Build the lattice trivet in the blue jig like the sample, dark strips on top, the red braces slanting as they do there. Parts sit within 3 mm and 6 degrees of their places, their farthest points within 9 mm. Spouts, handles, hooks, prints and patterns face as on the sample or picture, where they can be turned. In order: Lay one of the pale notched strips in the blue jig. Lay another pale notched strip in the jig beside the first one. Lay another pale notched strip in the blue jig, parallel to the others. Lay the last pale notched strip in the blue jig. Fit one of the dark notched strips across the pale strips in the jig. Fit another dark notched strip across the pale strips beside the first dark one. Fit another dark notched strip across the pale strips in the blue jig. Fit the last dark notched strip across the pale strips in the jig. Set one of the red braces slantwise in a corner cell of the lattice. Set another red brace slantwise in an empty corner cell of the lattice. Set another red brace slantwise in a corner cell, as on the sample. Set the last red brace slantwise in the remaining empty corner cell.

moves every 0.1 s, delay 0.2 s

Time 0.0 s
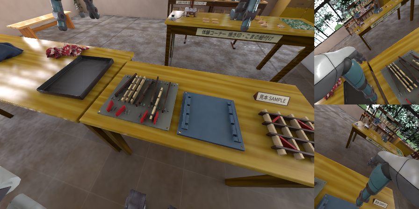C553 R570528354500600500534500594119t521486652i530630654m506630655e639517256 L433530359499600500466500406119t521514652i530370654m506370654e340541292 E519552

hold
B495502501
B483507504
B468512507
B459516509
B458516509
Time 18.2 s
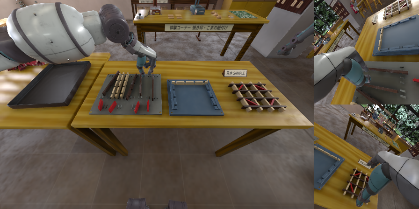C553 R615549325501600500505500600119t521486652i530630654m506630655e669535206 L483590365490599503418494443004t521460653i524424655m509446593e365541301 E503552

L457503502497518500500
L455505501496518501500e484503483
L454507502496517501500e487502485
L457510501497515501500e489503487
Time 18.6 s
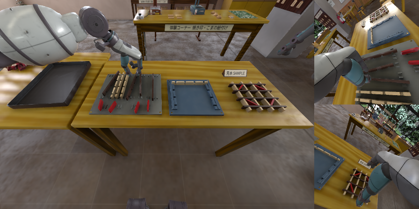C553 R615549325501600500505500600119t521486652i530630654m506630655e669535206 L465591366491600502406492468004t521460653i524424655m509446592e356543292 E503552

L467511501498511501500
L479512501498507501500
L491506501
hold
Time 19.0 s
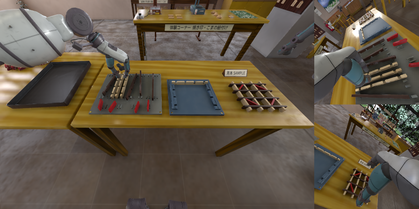C553 R615548325501600500505500600119t521486652i530630654m506630655e669535206 L449594366491600500401491487004t521460653i524424655m509446593e351544286 E503552

hold
hold
L501503499
L502505499500501500500
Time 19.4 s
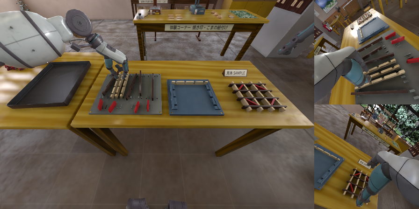C553 R615549325501600500505500600119t521486652i530630654m506630655e669535206 L448595366490600500401490489004t521460653i524424655m509446593e350545286 E503552

L502505499
L501504500
L500504500
L500504501
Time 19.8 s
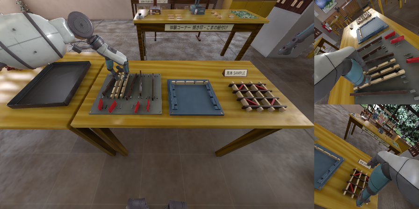C553 R615549325501600500505500600119t521486652i530630654m506630655e669535206 L448597366490600500401490490004t521460653i524424655m509446593e350546286 E503552

L500502508
L500501516
L500501524
L500500528
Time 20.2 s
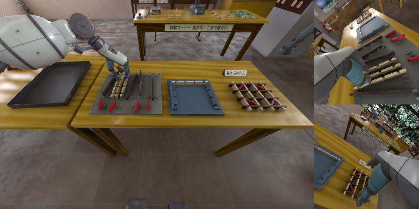C553 R615548325501600500505500600119t521486652i530630654m506630655e669535206 L448598368490600500401490490004t521460653i524425655m509446593e351546287 E503552

L500500530500500501500e516498517
L500500530e517497518
L500500526e515498515
L500501519
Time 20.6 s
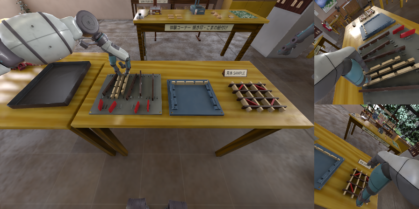C553 R615549325501600500505500600119t521486652i530630654m506630655e669535206 L449599380490599499401490490004t521460653i524425655m509446593e357547293 E503552

L500500511
hold
hold
hold
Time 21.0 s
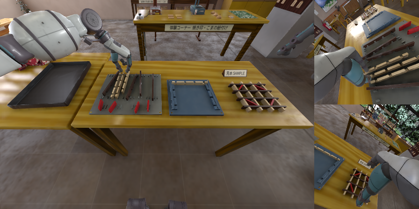C553 R615549325501600500505500600119t521486652i530630654m506630655e669535206 L449599387490599499401490490004t521460653i524425655m509446593e362547299 E503552

hold
L500498500
L500496499
L500496493
L499498486
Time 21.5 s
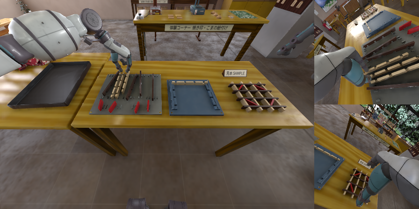C553 R615549325501600500505500600119t521486652i530630654m506630655e669535206 L449599387490599499401490490004t521460653i524425655m509446593e362547299 E503552

L499499481
L500500480
L500500480
L500500482e490497490
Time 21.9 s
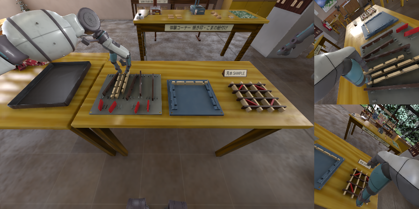C553 R615549325501600500505500600119t521486652i530630654m506630655e669535206 L448598382489599500401489490004t521460653i524425655m509446593e359547296 E503552

L499501490
L500503497
L500505500
L500505501
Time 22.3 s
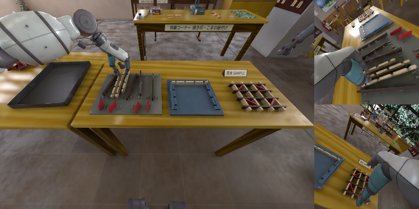C553 R615549325501600500505500600119t521486652i530630654m506630655e669535206 L448597375489599500401489490004t521460653i524425655m509446593e355546292 E503552

L500502506
L500501513
L500501520
L501501524
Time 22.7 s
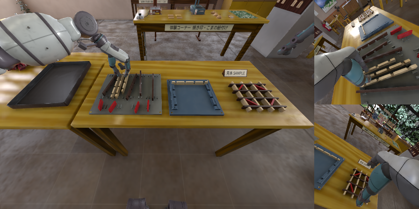C553 R615549325501600500505500600119t521486652i530630654m506630655e669535206 L448599376490599500401490490004t521460653i524425655m509446593e356547292 E503552

L500500522
L500500516e509497509
L500500509
hold
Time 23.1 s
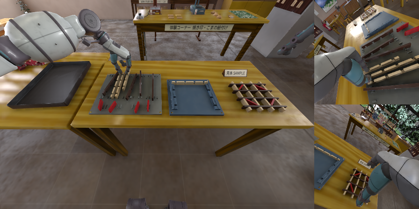C553 R615549325501600500505500600119t521486652i530630654m506630655e669535206 L448599384490599499401490490004t521460653i524425655m509446593e361548297 E503552

hold
hold
L499498500
L500496501
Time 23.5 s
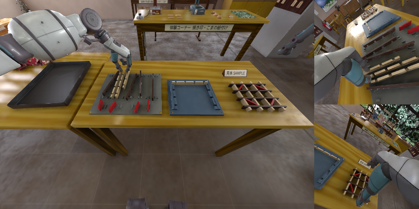C553 R615549325501600500505500600119t521486652i530630654m506630655e669535206 L449599387490599499401490490004t521460653i524425655m509446593e362547299 E503552

L503496505500500497500
L507498509501500495500
L509500512501500493500
L509502512501500493500
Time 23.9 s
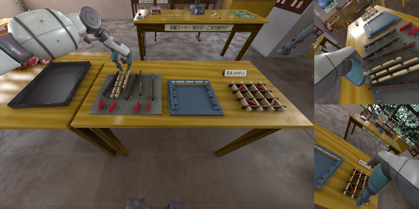C553 R615549325501600500505500600119t521486652i530630654m506630655e669535206 L449598388492600500401492490004t521460653i524425655m509446593e363547299 E503552

L506507508
L503511503
L500513500
L499512500
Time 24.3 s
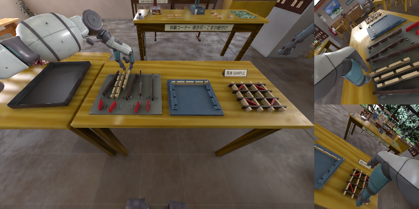C553 R615549325501600500505500600119t521486652i530630654m506630655e669535206 L453599392500600500401500490004t521460653i524425655m509446593e365550300 E503552

L499508500
L500503500
hold
hold
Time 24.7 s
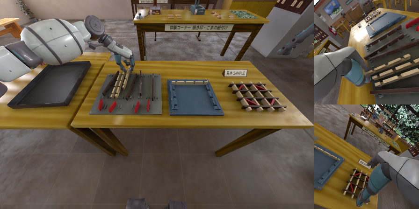C553 R615549325501600500505500600119t521486652i530630654m506630655e669535206 L453604392499600501401500490004t521460653i524425655m509446593e365552300 E503552

L500501500t500497500i500503500
Lt500496500i501505500
Lt500496500
Lt500496500i501505500
Lt500496500i500505500
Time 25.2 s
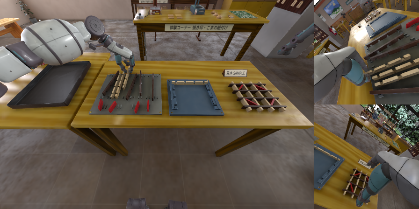C553 R615549325501600500505500600119t521486652i530630654m506630655e669535206 L453604392499600501401500490000t522457653i524428655m509446593e365553300 E503552

L501499500t500499499i500502499
L501492500t501495498i501505498m500500498e500493501
L500483500t501491497i502508497m500501496e500489502
L501469500500499500500i501508497e500486502
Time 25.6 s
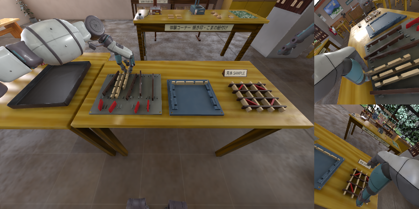C553 R615549325501600500505500600119t521486652i530630654m506630655e669535206 L453603392499600501401500490000t522456653i524430655m509446592e365553300 E503552

L506460497500497500500i501509497m500500496e499483501
L520464490500490499500m500500496
L534477482499484499500m500500496
L540488479499481499500m500500496
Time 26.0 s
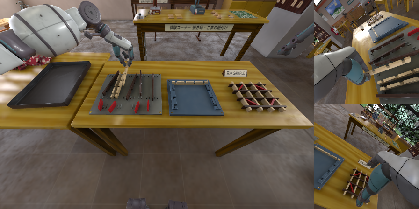C553 R615549325501600500505500600119t521486652i530630654m506630655e669535206 L455590391500600501401500486000t522454653i524431655m509446587e365547301 E503552

L538492480500481499500e496488497
L535495481500481499500m500500496
L533496482500481499500
L532497483500481499500
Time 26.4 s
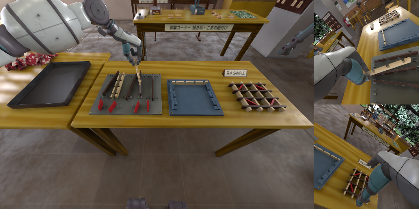C553 R615549325501600500505500600119t521486652i530630654m506630655e669535206 L471585383500600500409500459000t521454653i524431655m509446583e363542299 E503552

L531498484500481498500m500498498
L531499484499481498500e508491507
L530499484499480499500
L530499484500480500500
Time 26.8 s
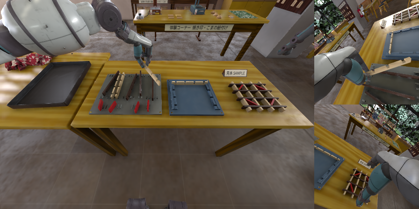C553 R615549325501600500505500600119t521486652i530630654m506630655e669535206 L484584375501600500424501435000t521454653i524431655m509445579e364538301 E503552

L530500484500481499500
L530500484500481499500
L531500484499481499500e527493519
L532501484499480500500e531491521
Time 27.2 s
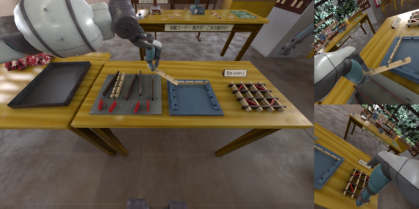C553 R615549325501600500505500600119t521486652i530630654m506630655e669535206 L497584369503600500445501416000t521454653i524431655m509444579e371536306 E503552

L532501484500480500500
L533503482500481500500
L534504482499481500500
L536505481499481500500e550497523
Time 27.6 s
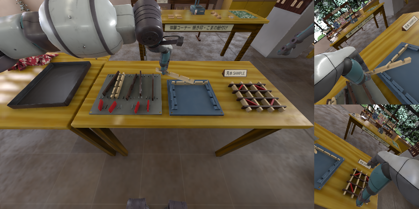C553 R615549325501600500505500600119t521486652i530630654m506630655e669535206 L510584362504600500472501404000t521454653i524431655m509444579e384533314 E503552

L538507480500481500500e554497522
L537513480500482500500e554501519
L533518483500485500500
L520521490500491500500
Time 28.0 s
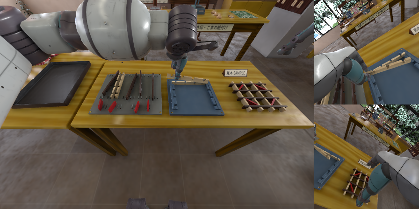C553 R615548325501600500505500600119t521486652i530630654m506630655e669535206 L525586353505600500500501400000t521454653i524431655m509444579e403532323 E503552

L507521496
L499512500
L499504500
hold
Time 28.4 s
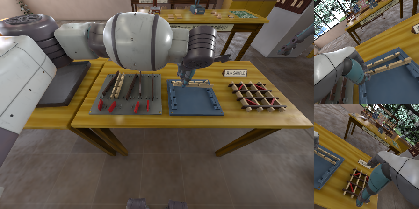C553 R615549325501600500505500600119t521486652i530630654m506630655e669535206 L532594349505600501511500401000t521454653i524431655m509444579e417537327 E503552

hold
hold
hold
L499503500501499500500
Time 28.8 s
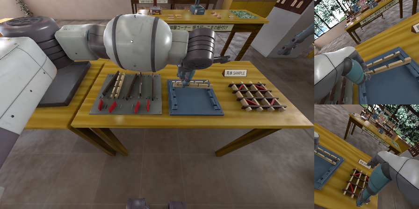C553 R615549325501600500505500600119t521486652i530630654m506630655e669535206 L532595349505600501511500401000t521454653i524431655m509444579e417538328 E503552

L499506499502499500500
L499508499503499500500
L499508499503499500500e501501500
L500508499502499500500e501501500
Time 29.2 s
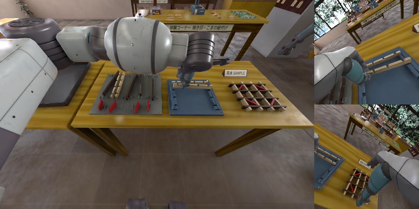C553 R615549325501600500505500600119t521486652i530630654m506630655e669535206 L532596349505600503512502401000t521454653i524431655m509444579e417538328 E503552

L500507500e501502500
L500508500
L501507500500500499500
L500507500500500498500
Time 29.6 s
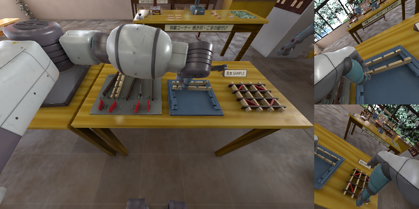C553 R615549325501600500505500600119t521486652i530630654m506630655e669535206 L532600349505600505513505401000t521454653i524431655m509444579e417540328 E503552

L499507500500500498500
L499505500500500498500
hold
hold
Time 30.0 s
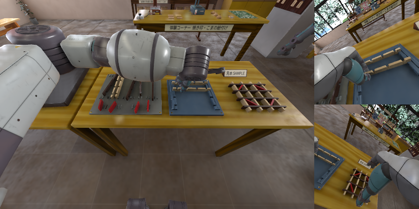C553 R615549325501600500505500600119t521486652i530630654m506630655e669535206 L532603349507600505513504401000t521454653i524431655m509444579e416542327 E503552

L500500500
Lt501494498i501506498
Lt500498499i500502499
L500499500t500501500i500499500
L500498500
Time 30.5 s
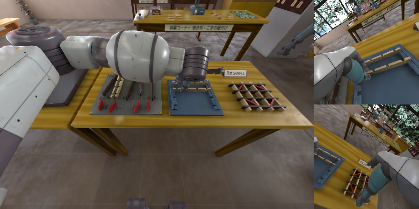C553 R615549325501600500505500600119t521486652i530630654m506630655e669535206 L532603349508600505513504401000t521455653i524431655m509444579e416543327 E503552

L500498500t500501500i500499500
L500497500t500501500
L500494500t500503500i499497500
L500488500
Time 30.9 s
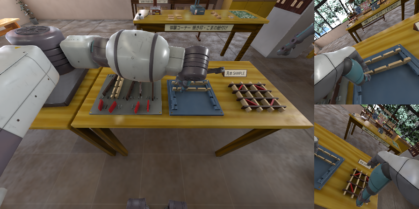C553 R615549325501600500505500600119t521486652i530630654m506630655e669535206 L532602349508600505513504401000t521456653i524429655m509444579e416543327 E503552

L497482501500502500500i500497500m500500502e495487499
L482479504499508501500m500499505e474484493
L466481506499514502500m500501505e452485485
L458486507499517501500m500502509e442490479
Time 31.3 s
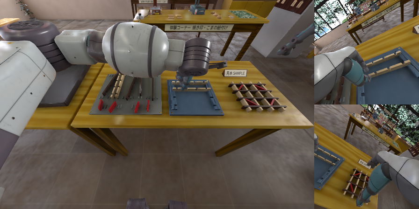C553 R615549325501600500505500600119t521486652i530630654m506630655e669535206 L531597349508600505510504401004t521459653i524426655m509444580e415539327 E503552

L457491507499519501500m500501505e441494475
L459495508499519502500m499498504e445497474
L462495507499519502500m499500504e451497473
L464497507499519502500m500501504e456501473
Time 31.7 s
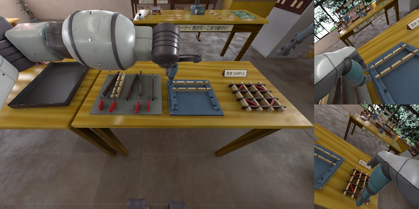C553 R615549325501600500505500600119t521486652i530630654m506630655e669535206 L514592353506600503485503401003t521459653i524425655m509446588e394535320 E503552

L465497507499519501500m500500502e459499472
L466499506498519501500m500500501
L467498506499519502500
L467499507499519502500
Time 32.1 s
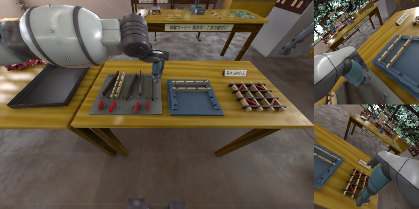C553 R615549325500600500505500600119t521486652i530630654m506630655e669535206 L498590355503600500458501409003t521459653i524425655m508445592e374534308 E503552

L467499507499519502500
L467500506499519502500e479499479
L467500506499519502500e482498481
L467500506499519502500e483501482
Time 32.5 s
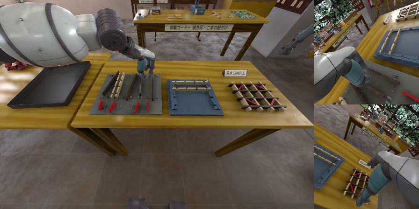C553 R615549325501600500505500600119t521486652i530630654m506630655e669535206 L484590358499600499434499425003t521459653i524425655m508446593e361534298 E503552

L467501506498519502500e485502484
L466502507498519502500
L464502507499519502500
L462504506499519503500
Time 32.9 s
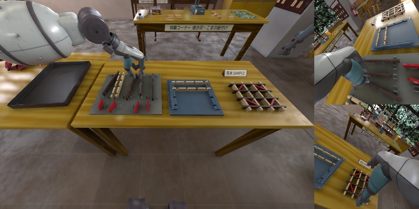C553 R615549325501600500505500600119t521486652i530630654m506630655e669535206 L470590361496600498416495446003t521459653i524425655m508446593e354534290 E503552

L461505506499519503500
L460507507499518503500e494504492
L459510507499517503500e496503495
L468511506499514502500e497504496
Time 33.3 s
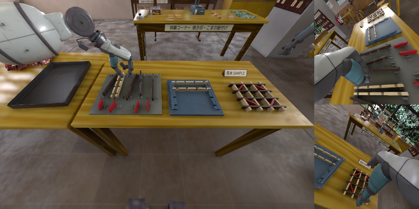C553 R615549325501600500505500600119t521486652i530630654m506630655e669535206 L454591364492600499404492472003t521459653i524425655m508446593e349538285 E503552

L479512504499509502500
L490507502
hold
L500500500500500500500
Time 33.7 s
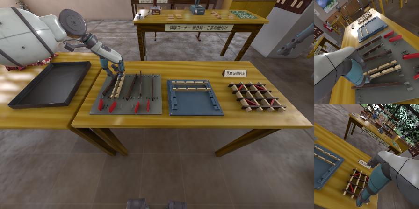C553 R615549325501600500505500600119t521486652i530630654m506630655e669535206 L442596366490600499401490489003t521459653i524425655m508446593e348540283 E503552

hold
hold
L500502501
L501505500
L501506500
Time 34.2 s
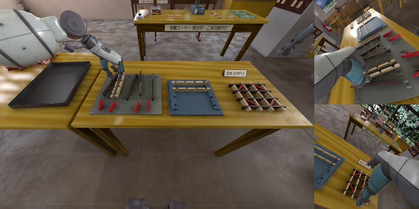C553 R615549325501600500505500600119t521486652i530630654m506630655e669535206 L442597366490600499401490489003t521459653i524425655m508446593e348540283 E503552

L500505500
L500504500
L500504501
L500503507
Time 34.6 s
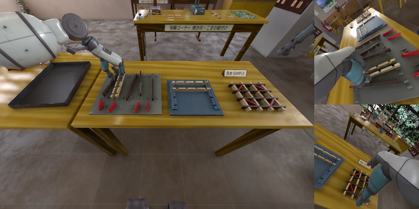C553 R615549325501600500505500600119t521486652i530630654m506630655e669535206 L442599366490600499401490489003t521459653i524425655m508446593e348541283 E503552

L499502514i499499500
L500502521
L500501525e513498517
L500500526
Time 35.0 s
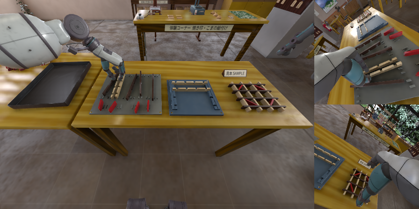C553 R615549325501600500505500600119t521486652i530630654m506630655e669535206 L442599369490600499401490489003t521459653i524426655m508446593e349542285 E503552

L500500527
L500500527i499498501
L500501526
L500501522i500498501
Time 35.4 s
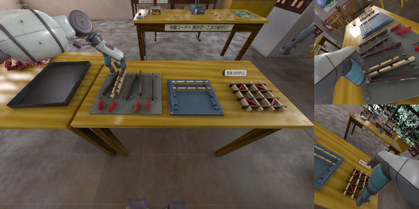C553 R615549325501600500505500600119t521486652i530630654m506630655e669535206 L442599380490600499401490489003t521459653i524425655m508446593e355541291 E503552

L500501517e511497511
L500501510
L500501504501500501500
Li499499500
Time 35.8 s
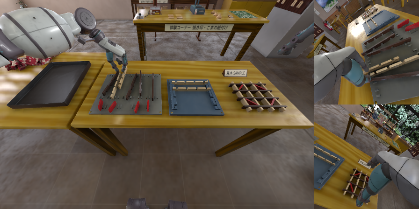C553 R615549325501600500505500600119t521486652i530630654m506630655e669535206 L442599389491600499401491489003t521459653i524425655m508446593e361542297 E503552

hold
L499501500
L499498500
L501496500
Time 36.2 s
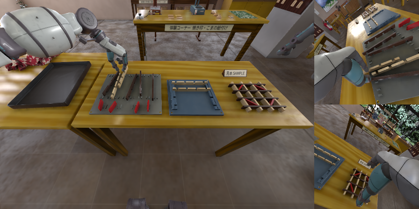C553 R615549325501600500505500600119t521486652i530630654m506630655e669535206 L442599390490599499401490489003t521459653i524425655m508446593e361541298 E503552

L505495504500501498500
L509496507500503495500i500500499
L511499509500504493500
L510503509501503493500
